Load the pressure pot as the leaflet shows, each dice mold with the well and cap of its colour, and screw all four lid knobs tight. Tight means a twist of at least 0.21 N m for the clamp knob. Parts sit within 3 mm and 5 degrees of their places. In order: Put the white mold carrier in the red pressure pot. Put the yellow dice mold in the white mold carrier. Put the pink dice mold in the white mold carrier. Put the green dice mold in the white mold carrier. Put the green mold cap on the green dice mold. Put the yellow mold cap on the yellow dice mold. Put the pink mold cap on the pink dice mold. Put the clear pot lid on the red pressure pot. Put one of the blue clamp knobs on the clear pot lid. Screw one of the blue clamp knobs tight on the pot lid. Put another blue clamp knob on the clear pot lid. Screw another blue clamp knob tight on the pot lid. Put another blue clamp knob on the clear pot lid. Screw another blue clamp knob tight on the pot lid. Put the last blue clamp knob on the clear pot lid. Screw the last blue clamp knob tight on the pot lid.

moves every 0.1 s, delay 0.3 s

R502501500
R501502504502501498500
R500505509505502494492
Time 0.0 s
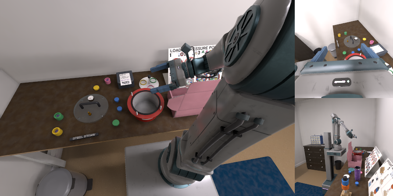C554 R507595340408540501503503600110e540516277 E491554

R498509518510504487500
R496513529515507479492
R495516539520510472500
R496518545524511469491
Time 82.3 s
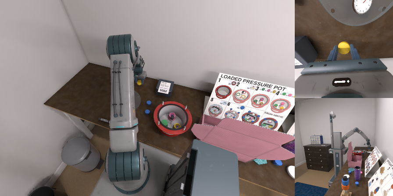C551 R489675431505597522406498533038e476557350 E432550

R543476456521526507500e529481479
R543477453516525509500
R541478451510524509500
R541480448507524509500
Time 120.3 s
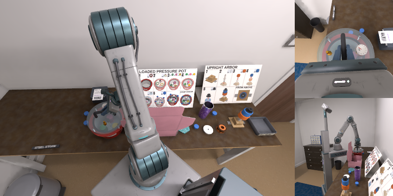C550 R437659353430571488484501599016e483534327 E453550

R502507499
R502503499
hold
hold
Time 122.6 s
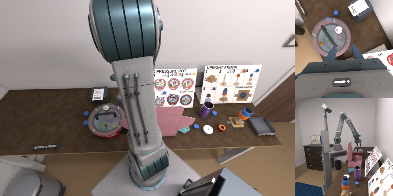C550 R464644366458588523542497591048e496521299 E453550

R574507515501542500500
R574511510500540501503
R574515505500539502500
R573516502500537502500
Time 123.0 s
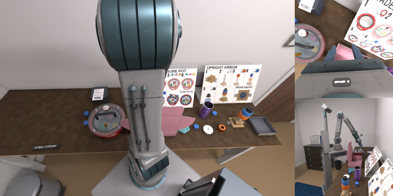C550 R494641376489590543588488546051e500520293 E453550

R574519497500536503500
R572521494501535504500
R570524489501535506500
R567526484500535509503
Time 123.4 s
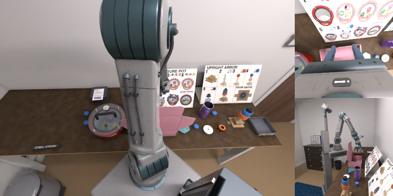C550 R524645379511590543599492492054e500521302 E453550

R561528480499535511500
R557531477498535513500
R554535472496535515500
R550539469493536517500
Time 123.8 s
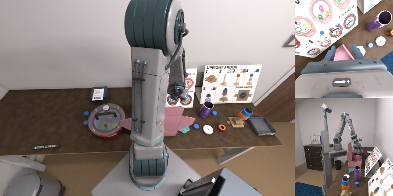C550 R552653375523591535583501444057e507526316 E453550

R544544467491535517500
R539547468490533515500
R531547472491527512500
R521544479493520508500
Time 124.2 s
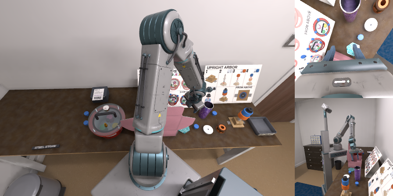C550 R575666363516597518542510410057e514540338 E453550

R511535488496511504500
R504523495499505502500
R501511499
R500504499500500500500
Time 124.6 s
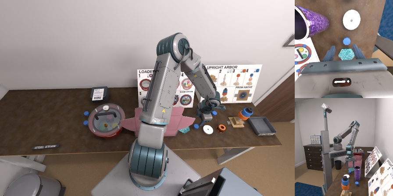C550 R587685351502600501502501400057e528563355 E453550

hold
hold
hold
R499505498
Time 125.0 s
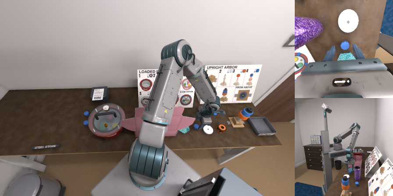C550 R588691350500600500498500400057e531568357 E453550

R497510497
R496517497
R497520498
R498519499
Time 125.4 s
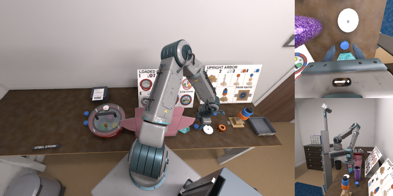C550 R588692350500600500498500400057e532568357 E453550

R500514499
R501508499
hold
hold
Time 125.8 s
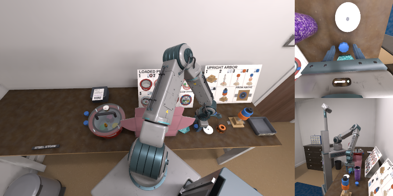C550 R586700350500600500498500400057e534572358 E453550

R500501499500500500460
R500501499500500500460
R500501499500500500460
hold
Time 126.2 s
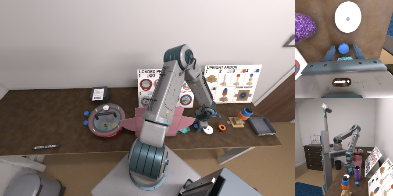C550 R587701350500600500498500400055e535573359 E453550

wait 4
R501494500
R500484500500499500500
R497470502501493499500
R492459506503484498500
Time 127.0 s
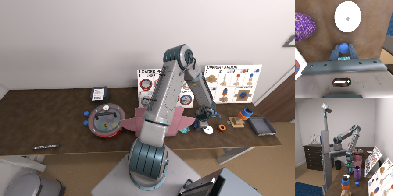C550 R586701350500600500498500400031e535573359 E453550

R484456512505470496500
R477460516507459494500
R473466517507453492500e478453464
R472470517506452491500e482458462
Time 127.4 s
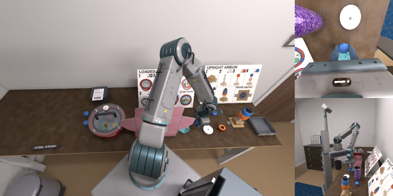C550 R585689351502600502509502400031e529563355 E453550

R472474516505452490500
R471476516504453489500
R470478515503453488500
R469479514502453487500
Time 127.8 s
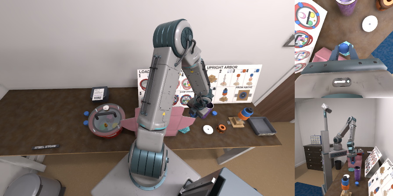C550 R574673359507599514568506427031e522543340 E453550

R468481512502453486500
R466482510501453486500
R465482508500453486500
R463483507499453486500
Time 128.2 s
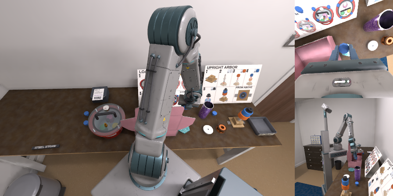C550 R561663366511596525599492487031e518532325 E453550

R462484505499453486500
R460485503499453487500
R459486502499453487500
R458486500499453488500
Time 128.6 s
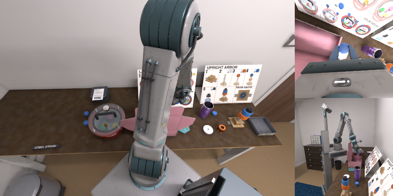C550 R546654371511594533581473552031e513525312 E453550

R457486499499453488500
R456487497500453489500
R456488495501453489500
R456488494501453489500
